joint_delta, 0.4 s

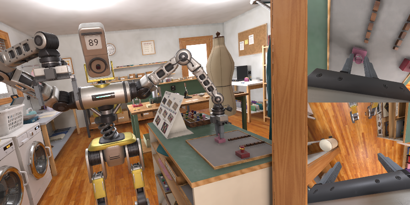R joints 138 35 -105 97 -50 100 -120, 378 -142 385, 0 0 -100, 0 100 0, 110. L joints -31 131 -49 95 -3 30 26, 233 597 50, 0 0 -100, 100 -3 0, 30. Torso joints 475. Base. Camera 1098 59 447, -96 20 -17, 23 97 -12

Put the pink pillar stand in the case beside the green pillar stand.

L504503497502500503500470 B500500500
